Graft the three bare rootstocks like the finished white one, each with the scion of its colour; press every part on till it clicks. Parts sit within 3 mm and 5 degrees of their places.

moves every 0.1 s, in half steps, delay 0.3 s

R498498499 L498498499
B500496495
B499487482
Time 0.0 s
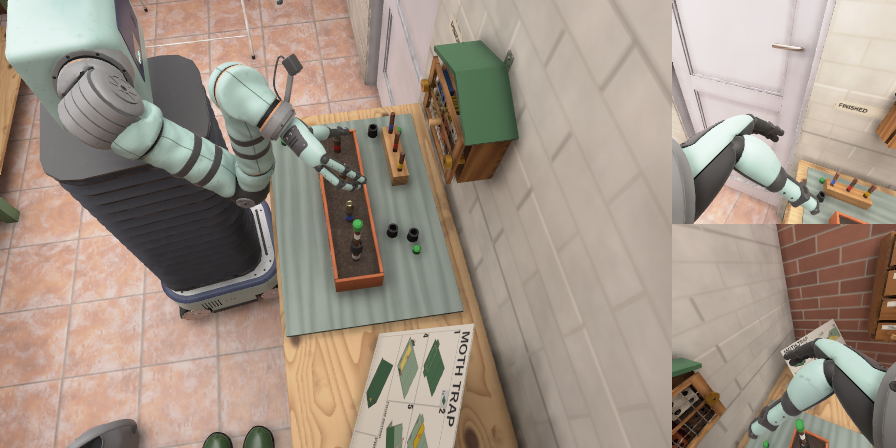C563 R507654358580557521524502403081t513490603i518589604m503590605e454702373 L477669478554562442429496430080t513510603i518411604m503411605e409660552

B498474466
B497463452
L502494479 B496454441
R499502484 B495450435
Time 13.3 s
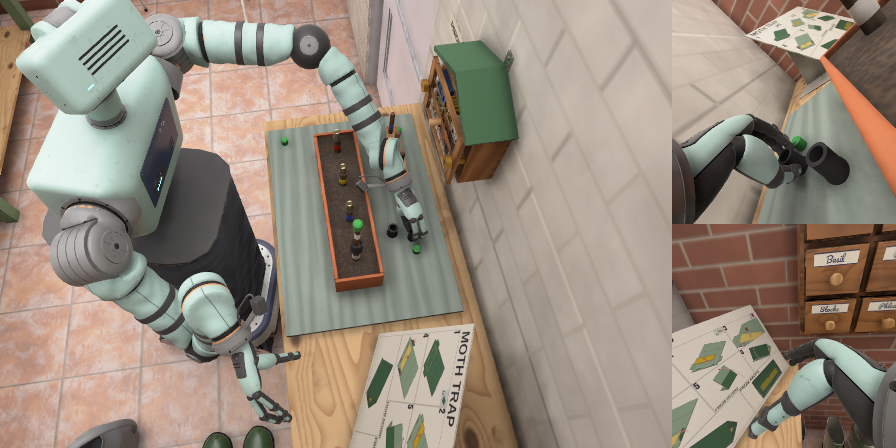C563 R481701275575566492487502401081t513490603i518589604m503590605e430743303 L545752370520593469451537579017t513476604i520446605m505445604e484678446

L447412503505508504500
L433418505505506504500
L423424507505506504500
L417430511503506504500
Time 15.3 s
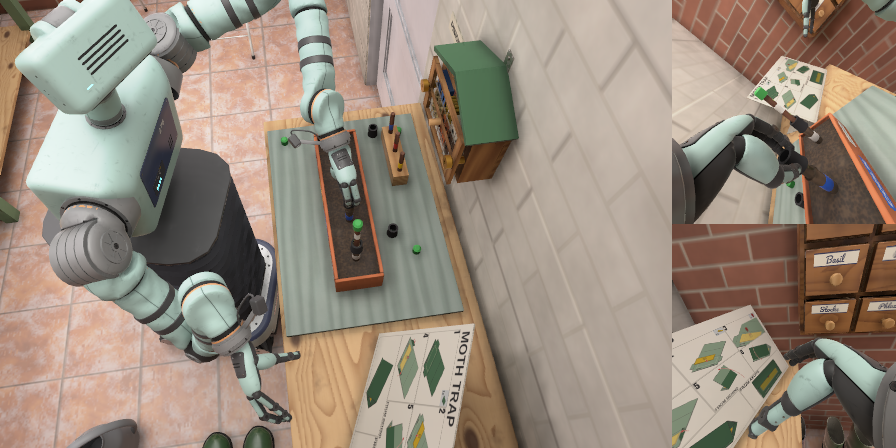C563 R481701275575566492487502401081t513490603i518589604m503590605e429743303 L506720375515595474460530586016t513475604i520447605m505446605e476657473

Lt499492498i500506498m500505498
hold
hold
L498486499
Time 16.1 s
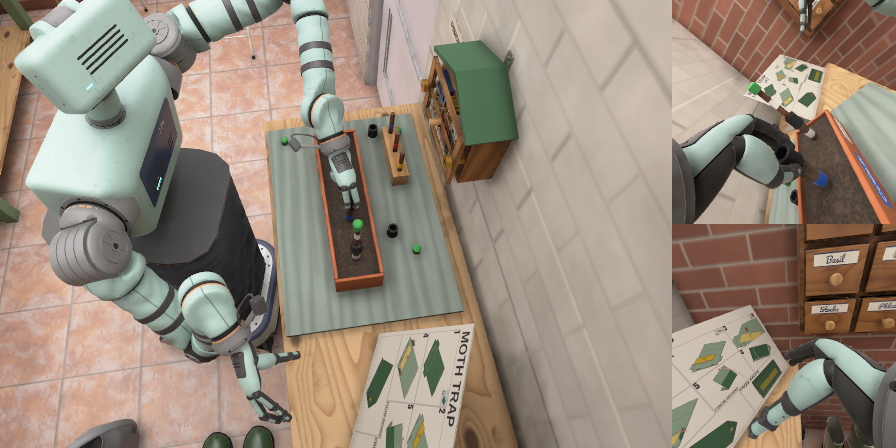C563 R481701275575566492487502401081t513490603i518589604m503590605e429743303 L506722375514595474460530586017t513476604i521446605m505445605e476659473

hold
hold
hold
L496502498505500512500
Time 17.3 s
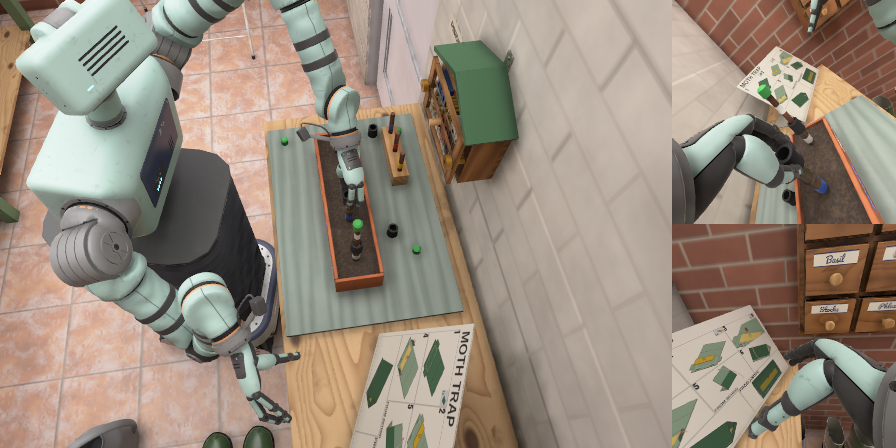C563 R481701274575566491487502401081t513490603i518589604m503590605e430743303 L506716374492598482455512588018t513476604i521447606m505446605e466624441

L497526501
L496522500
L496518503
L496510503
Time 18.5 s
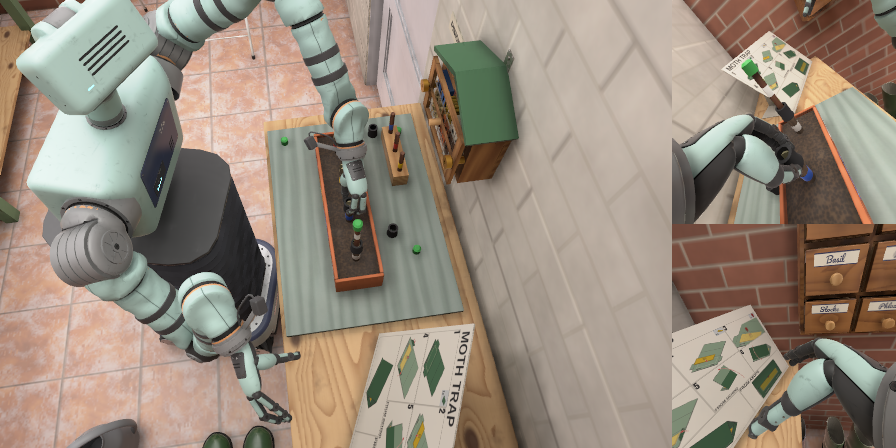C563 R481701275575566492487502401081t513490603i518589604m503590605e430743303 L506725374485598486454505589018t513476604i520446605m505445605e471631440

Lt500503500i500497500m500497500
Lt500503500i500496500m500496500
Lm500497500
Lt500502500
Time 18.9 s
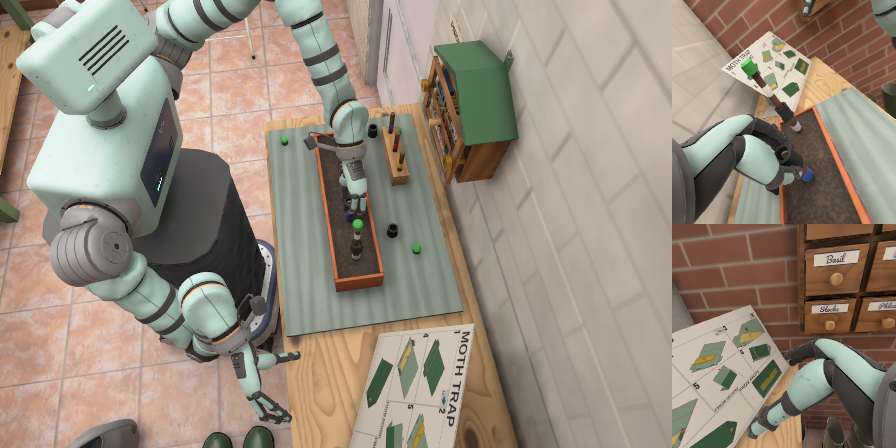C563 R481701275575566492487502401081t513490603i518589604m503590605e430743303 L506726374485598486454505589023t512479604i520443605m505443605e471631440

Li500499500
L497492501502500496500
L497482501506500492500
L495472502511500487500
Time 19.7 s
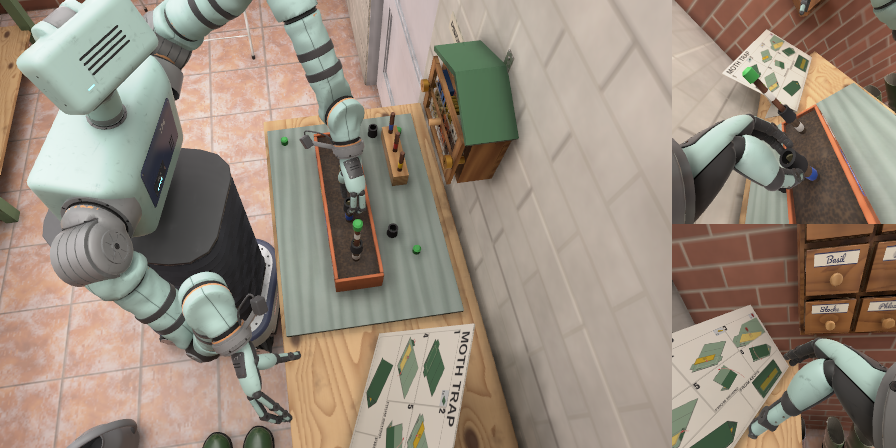C563 R481701275575566491487502401081t513490603i518589604m503590605e430743303 L506722375491599492455503589029t512482604i520440605m505439605e468627438

L489500517504500495500
L497508507
L499516502
L500518500
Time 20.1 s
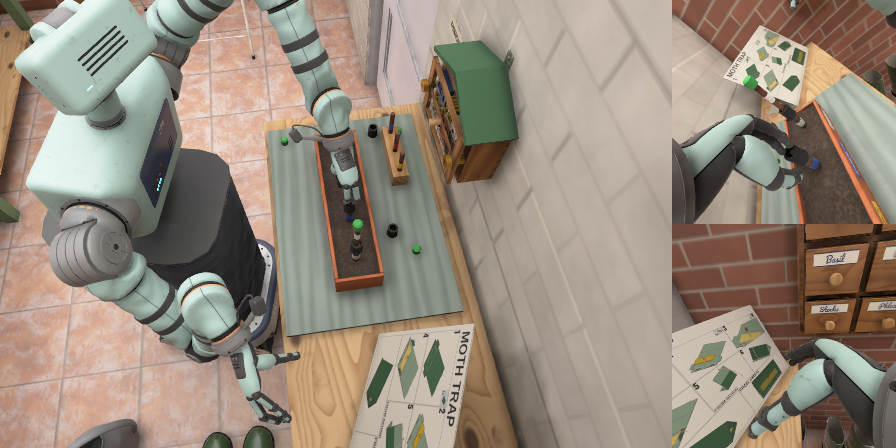C563 R481701275575566492487502401081t513490603i518589604m503590605e430743303 L504718379500600500455500589029t512482604i520440605m505439605e462620437

L501522503i500498500
L501526503m501498501
hold
Li500496502m501496502
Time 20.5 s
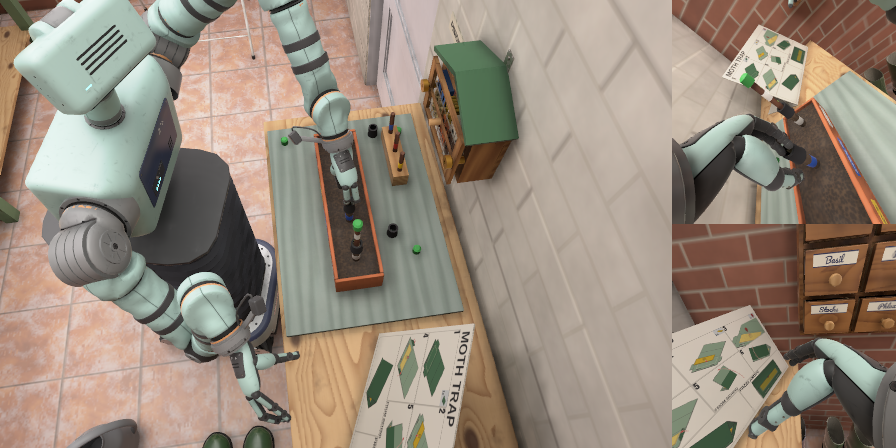C563 R481701275575566492487502401081t513490603i518589604m503590605e430743303 L504720379501600499455501589027t512482604i520442605m505441604e464622439

L500522504i500495503
Li499494503m501495503
Li499493503m501494503
L499526506i500492502m501494503
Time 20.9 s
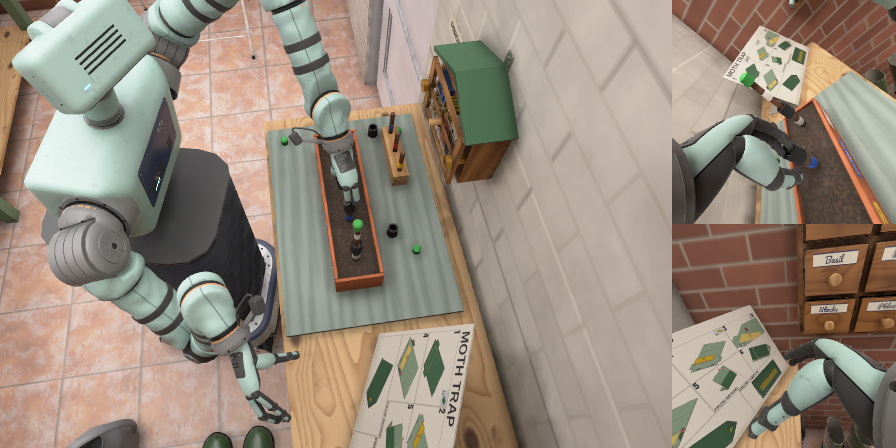C563 R481701275575566492487502401081t513490603i518589604m503590605e429743303 L504720378501600498455502589027t512482604i520443604m505442603e465623440

Li500491502m501494503
Li500491502m501494503
Li500491502m501494503
Li500490502m501493503
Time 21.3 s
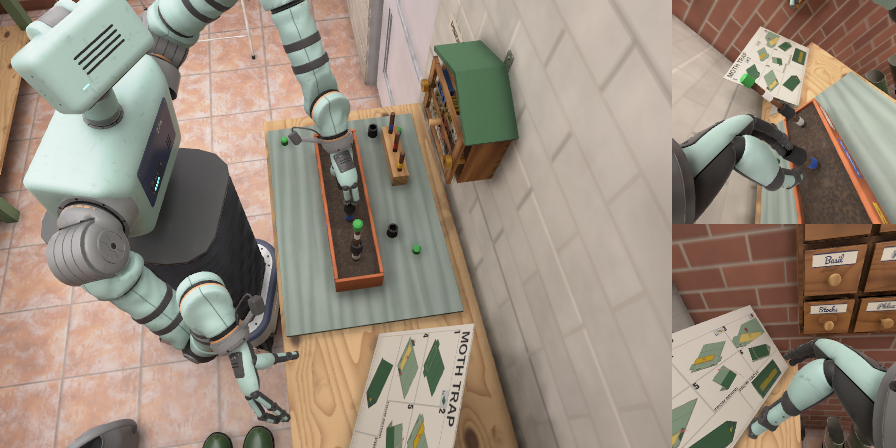C563 R481701275575566492487502401081t513490603i518589604m503590605e429743302 L504720378501600498455502589027t512482604i520442605m505441604e465624440

hold
Li500489502
L501520503i500489502m501493503
L500504504i500488502
L503488504504502502500t501501500i500488501m501492503
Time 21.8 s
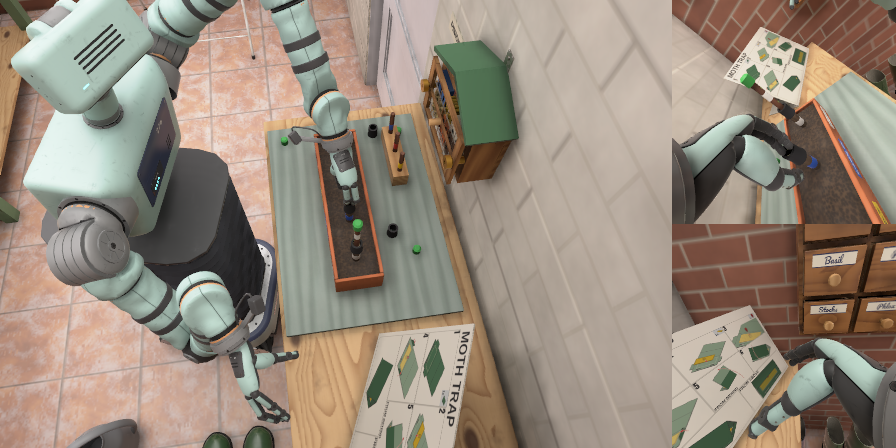C563 R481701275575566492487502401081t513490603i518589604m503590605e430743303 L504720379501600498455503589028t512482604i520442605m505440605e465624441

L508476497500510496500m500494502
L518472495496518489500t500502500i500501499m499498500
R492494503500500500500 L531488500494526486500t500502500i500506499m499503498
L545506504493530483500t500503500i500505499m499503498
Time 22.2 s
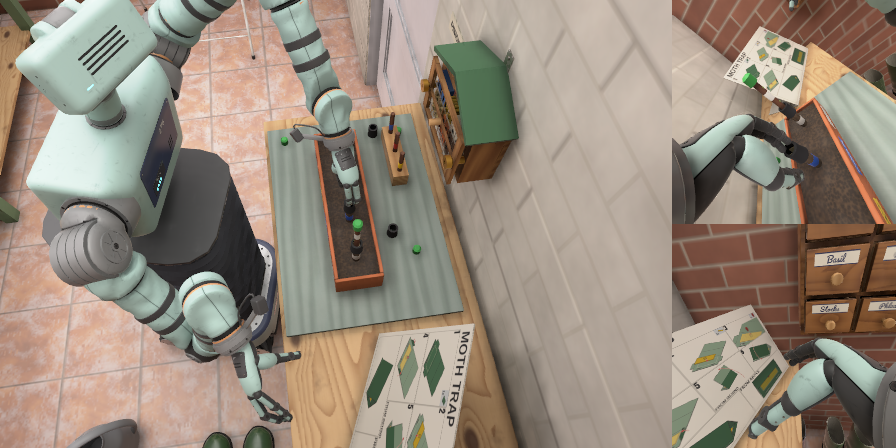C563 R482701275574566492487502401081t513490603i518589604m503590605e430743303 L505718379501600499456502590037t513482604i520431607m506434608e464622439

L553520510493532483500m500502498
L556530514493532483500t500504500i500499500m500499499
L557540516491530482500t500503500
L553552515491530482500
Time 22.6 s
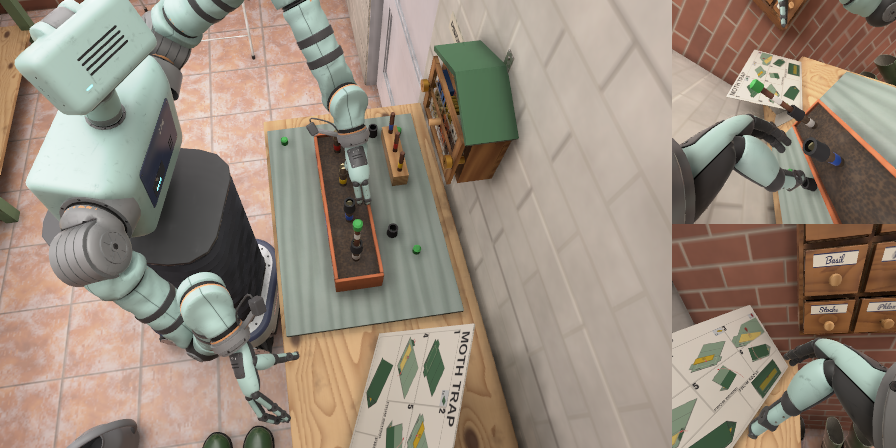C563 R481701275574566492487502401081t513490603i518589604m503590605e430743304 L514717378511599493476510597036t513484604i520435605m505436606e467626443

L547568503492530485500m500499500
L539578488492526485500
L528578469493520488500
L517568461495514491500
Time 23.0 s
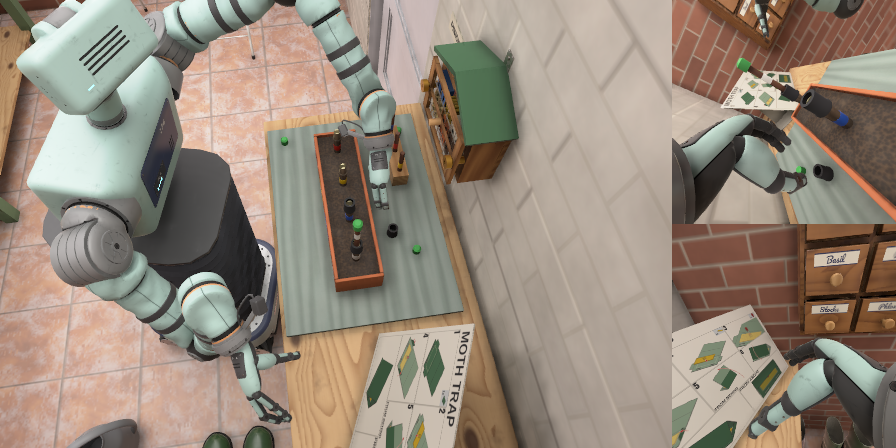C563 R481701275574566492487502401081t513490603i518589604m503590605e430743304 L527728381521596483502517599040t513487604i520434606m505434605e477641449

L505548471498508495500
L498526486
L495510496499500497500
hold
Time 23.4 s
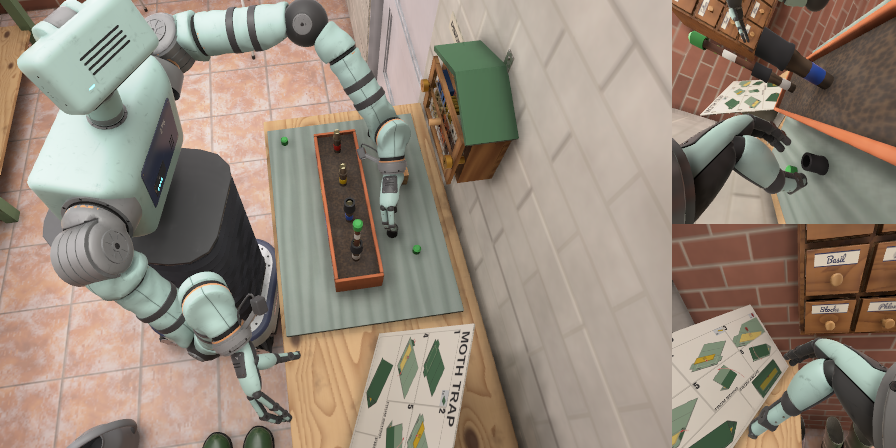C563 R481701275574566492487502401081t513490603i518589604m503590605e430743304 L533744374525594476518520596041t513487604i520434606m505434605e483662445

hold
hold
L498510499t500498500i500501500m500501500
L497522501t500494499i500503499m500503499
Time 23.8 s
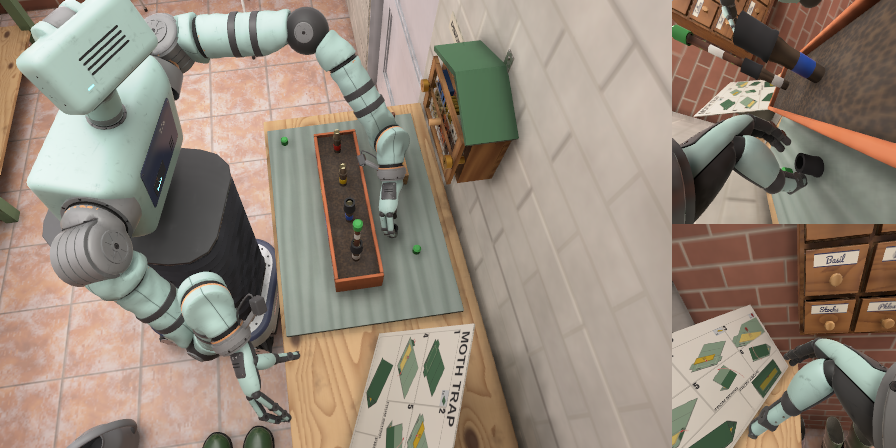C563 R481701275574566492487502401081t513490603i518589604m503590605e430743304 L533747373526593475519520596041t513487604i520434606m505434605e484666444

L499524502t500499500i500501500m500501500
L497520501t500496500i500502500m500502500
L497510501t500499500
Lt500497500
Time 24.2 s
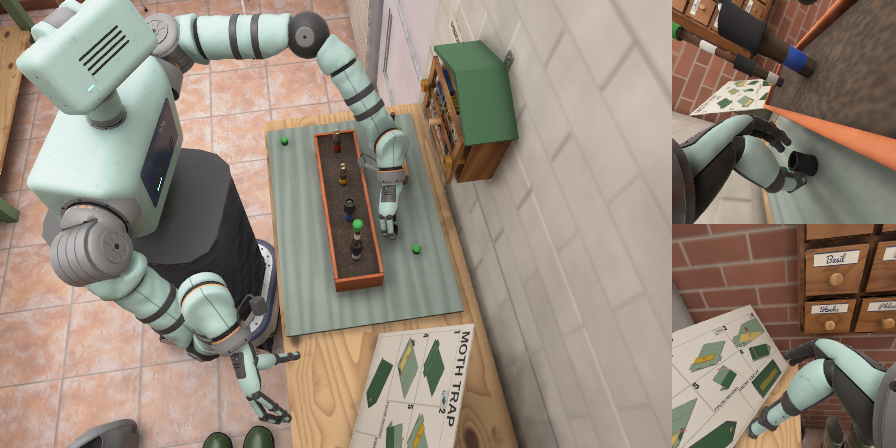C563 R481701275574566492487502401081t513490603i518589604m503590605e430743304 L533750373526593475518520596036t513484604i520436605m505435605e484668443

Lt500493499i500504499m500503499
Lt500499500i500501500m500501500
Lt500496500i500503500m500503500
Li500503501m500503501
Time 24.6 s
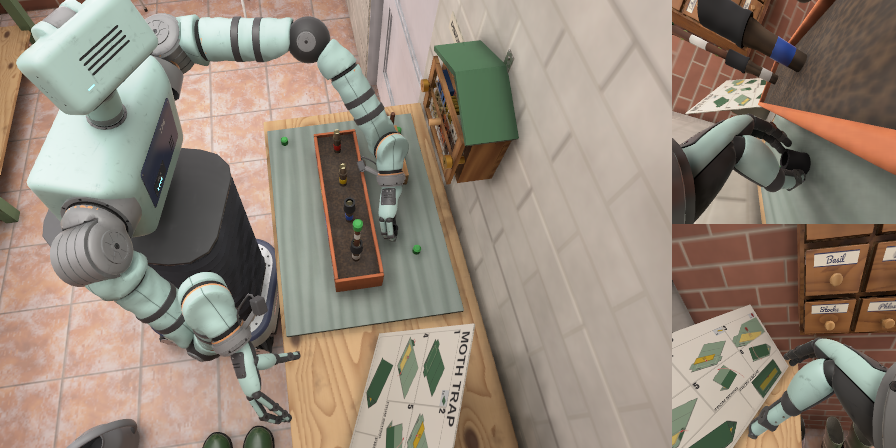C563 R481701275574566492487502401081t513490603i518589604m503590605e430743304 L533753373526593475518520596033t513483604i520437605m505437605e484671443

Li500504500m500504500
Lt500497500i500505500m500505500
Lt500497500i500506500m500505500
Li500505500m500505500
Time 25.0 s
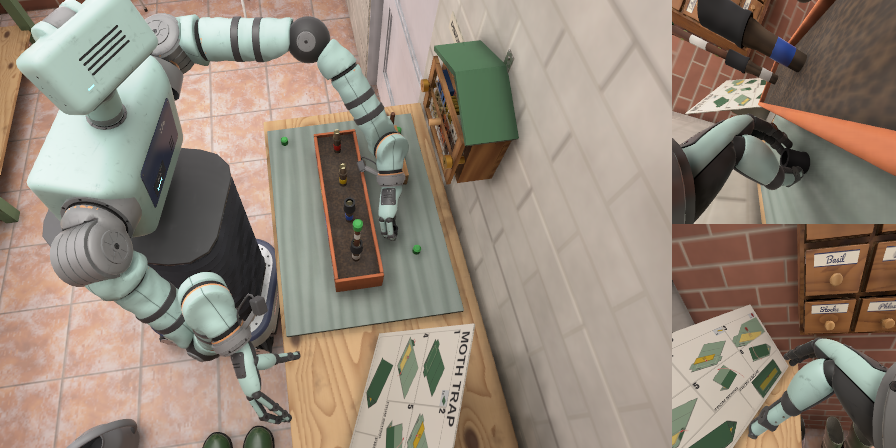C563 R481701275574566492487502401081t513490603i518589604m503590605e430743304 L533753373526593475518520596026t513478604i520440606m505440605e484671443

Lt500501500i500501500m500501500
Lt500497499i500501499m500501499
Lt501492498i500503499m500503499
L498496504t501489497i499504498m500504498
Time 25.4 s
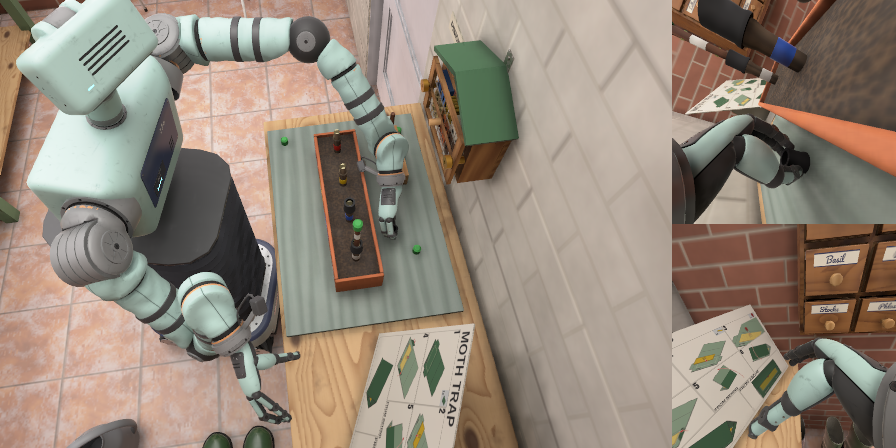C563 R481701275574566492487502401081t513490603i518589604m503590605e430743304 L533753373526593475518520596020t513477604i520445606m505444606e484671443

L496480503i499504499
L496460505i499505499m500505498
L490436520500498500500
L479422539499496502500t500492498
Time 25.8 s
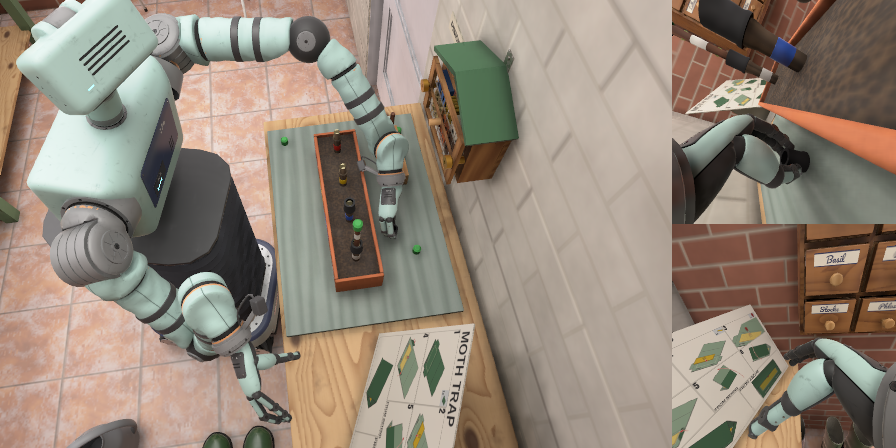C563 R481701275574566492487502401081t513490603i518589604m503590605e430743304 L533752373526594475518520596018t513475604i520445605m505444605e484671443

L468418551501494503500i500505499
L461420557501490503500
L452420552503486504500e461414548
L442422545502484505500
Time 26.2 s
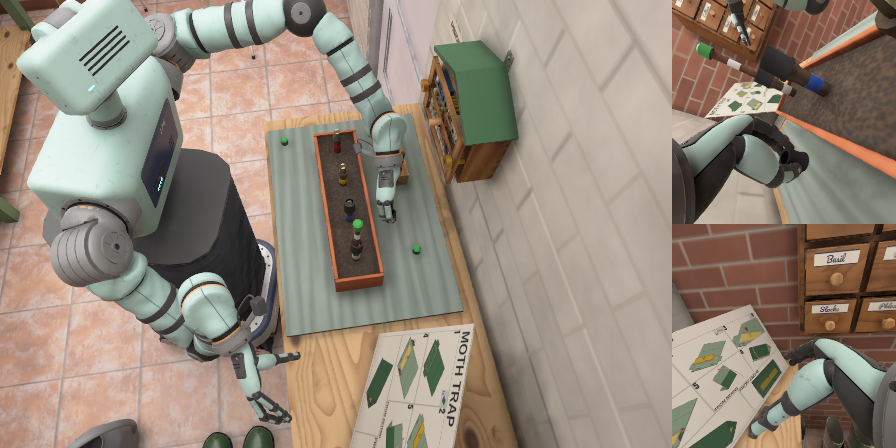C563 R481701275574566492487502401081t513490603i518589604m503590605e430743304 L530738379526594476516520597016t513475603i520446605m505446604e483659449

L433426537502480505500
L424436532504478506500
L424456537504478506500
L432478540504478506500t501491498m500504499
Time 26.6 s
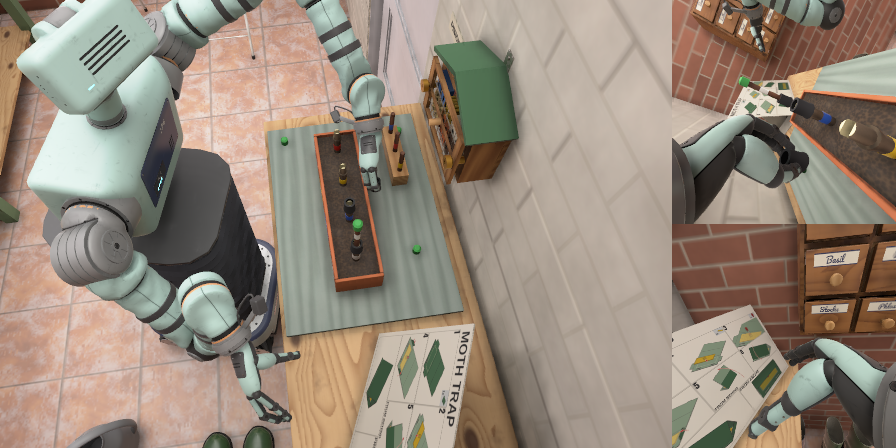C563 R481701275574566492487502401081t513490603i518589604m503590605e430743304 L519722389527594480504519598016t513475604i520447605m506446604e474641462

L453498533504484506500
L474510521503492504500
L489508508502496501500
hold
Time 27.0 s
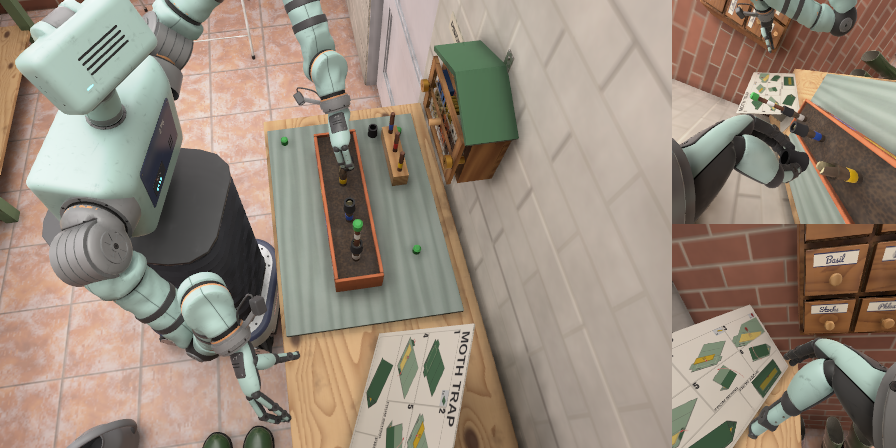C563 R481701275574566492487502401081t513490603i518589604m503590605e430743303 L504714397526596487487517598015t513474604i520447605m506446605e462630473

hold
hold
hold
hold
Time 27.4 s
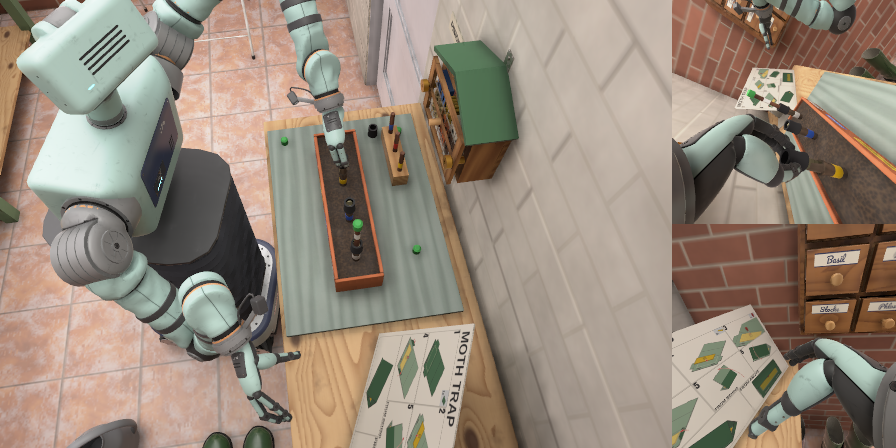C563 R481701275574566492487502401081t513490603i518589604m503590605e430743303 L503716399526596489484516597015t513474604i520447605m506446605e461630476

L500500500505500504500
L500504500508500506500
L500510500507500503500
L497518501
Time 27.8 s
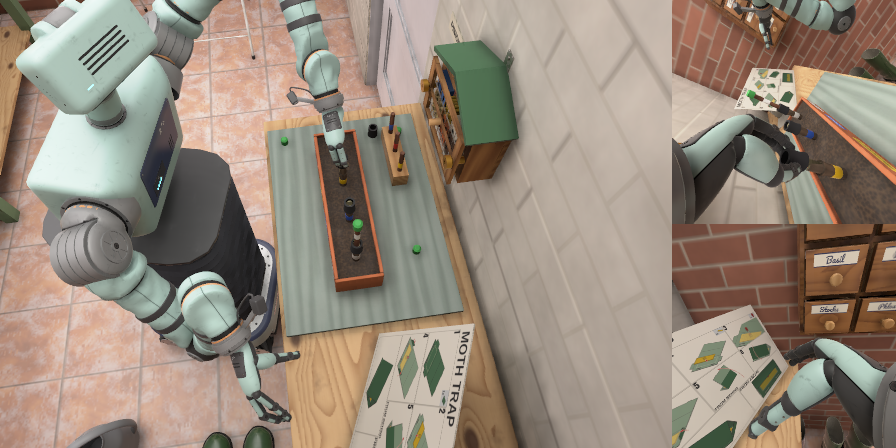C563 R481701275574566492487502401081t513490603i518589604m503590605e430743303 L502716399525596489484515598015t513474604i520447605m506446605e461630476

L496520503
L498520504
L499518502
L498514499
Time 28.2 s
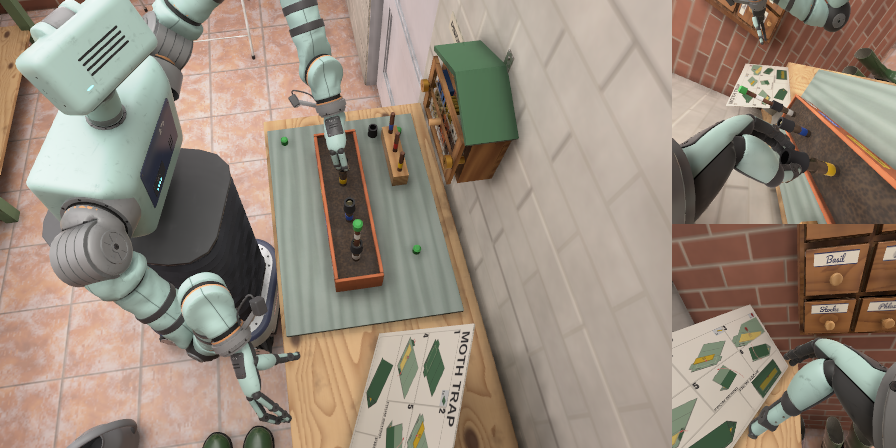C563 R481701275574566492487502401081t513490603i518589604m503590605e430743303 L502719399522597493484511598017t513475604i521446605m506445605e462629471

L498506499i498506498
hold
hold
Lt501495499i500503499m500503499
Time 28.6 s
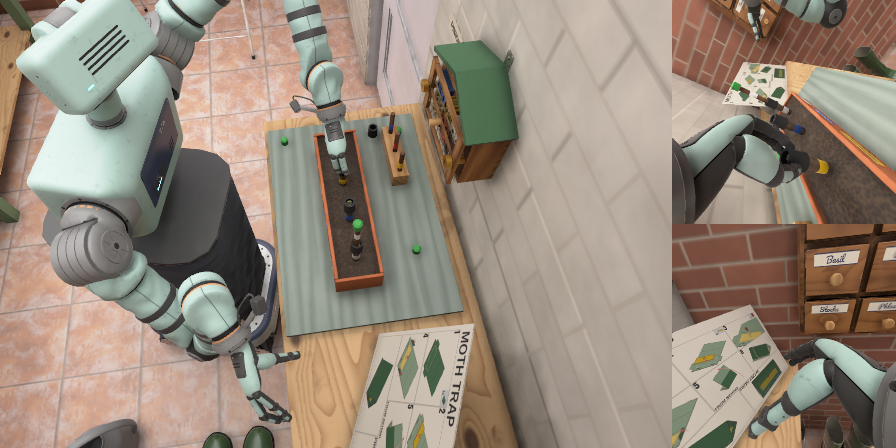C563 R481701275574566492487502401081t513490603i518589604m503590605e430743303 L503723399522597493484511598017t513475604i521446605m506445605e465633473

Lt500499500i501500500m501500500
Lt500501500i501499500m500499500
Lt500501500i500498500m500498500
Lt500502500i500498500m500498500
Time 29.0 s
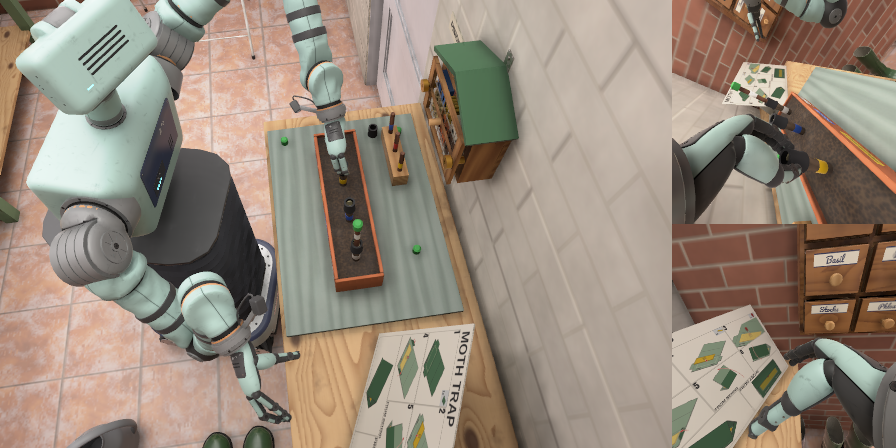C563 R481701275574566492487502401081t513490603i518589604m503590605e430743303 L503723399522597493484511598018t513476604i520445605m506445605e465633473

L497498501t500503500i500497500m500497500
Lt500504500i500496500m500496500
Lm500498500
Li499498500
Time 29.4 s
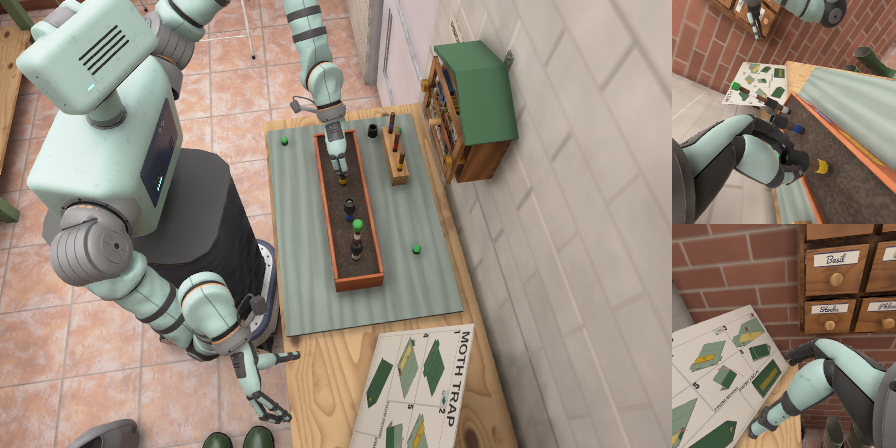C563 R481701275574566492487502401081t513490603i518589604m503590605e430743303 L503724399522597493484511598023t513478604i521443605m506442605e465633473

hold
L497494501501500503500t500501500
L500486500504500511500
L500478500506500519500
L500472500507500521500m499500500e488454438
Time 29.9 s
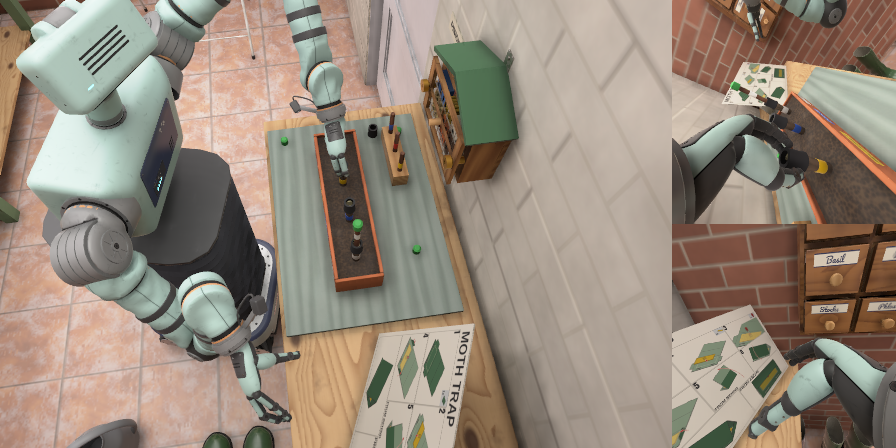C563 R481701275574566492487502401081t513490603i518589604m503590605e430743303 L503724399522597493484511598029t513481604i520440605m506439605e465634473

L499474511506500521500e491478473
L496484527506500521500e496496505
L496494531506500514500e499504515
L495502520504500506500e503506508
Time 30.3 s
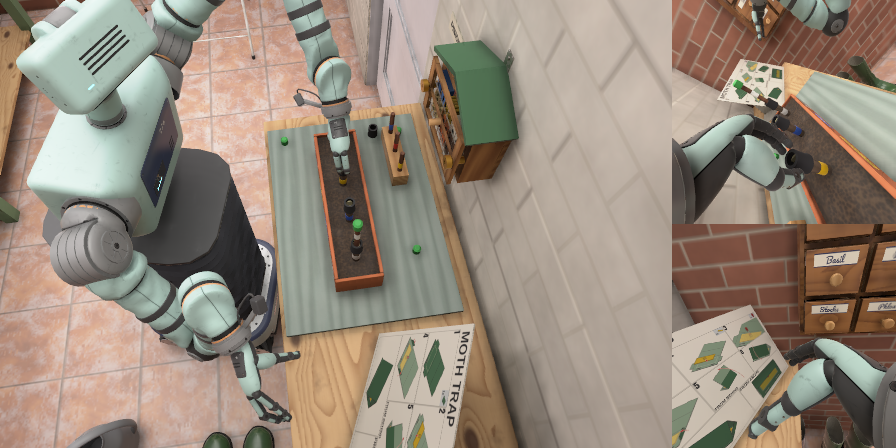C563 R481701275574566492487502401081t513490603i518589604m503590605e430743303 L503720400511599496483505598029t513482604i520440605m506439605e463625462

L497508507
L498516499
L501518498
L503524499
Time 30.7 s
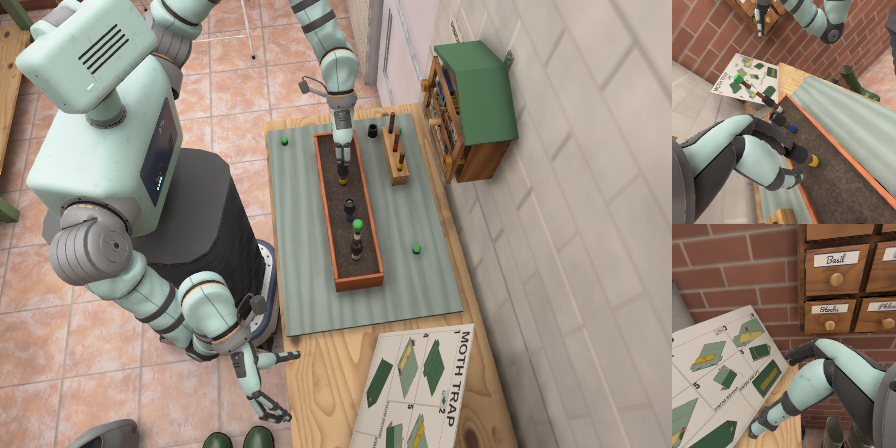C563 R481701275574566492487502401081t513490603i518589604m503590605e430742303 L502719405500600500483500599029t513482604i520440605m505439605e462624464

L502526501i500496501m501497501
Lm501495502
Li501493502
Lm501493503
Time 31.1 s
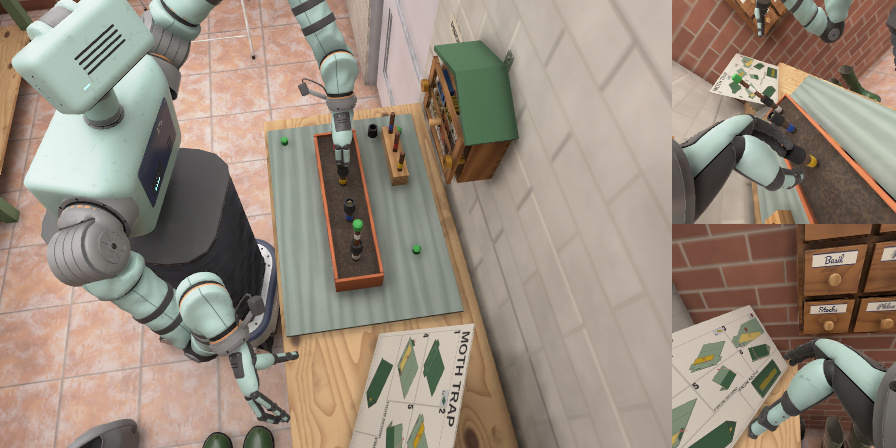C563 R480701275575566492487502401081t513490603i518589604m503590605e430742303 L502720404500600499483501599026t513482604i520443604m505443604e463626465

Li500492503m501492503
L500524504i500491503
Li500490503m501491504
L501526503i500489503m501490504
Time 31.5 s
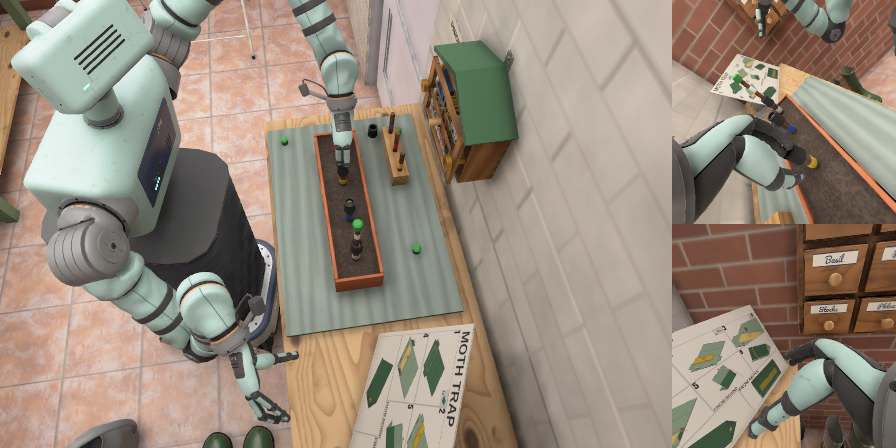C563 R481701275574566492487502401081t513490603i518589604m503590605e430742303 L502720404500600498483502598026t513482604i520444603m505443603e464627465

hold
Li500488503m501490504
Lm501489504
Li501487503
